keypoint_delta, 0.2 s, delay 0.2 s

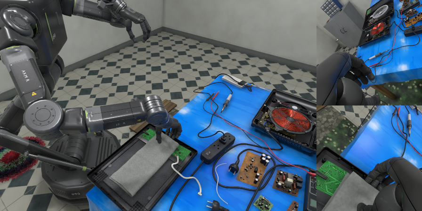R 22 622 562, -8 99 -10, 63 13 77, 38, tips 15 20 124, 21 73 126, 4 73 125, -12 74 122, -28 76 109. L -84 342 887, 17 98 -5, -96 17 24, 28, tips 15 -25 124, 21 -68 125, 4 -68 125, -12 -69 122, -28 -71 109. Camera 667, 0 63 78, 100 0 0

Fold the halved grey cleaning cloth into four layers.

R502510502497499495503501502t500500500i500500500m500500500r500500499l500500500 L500500500t500500500m500499500r500500500l500500501
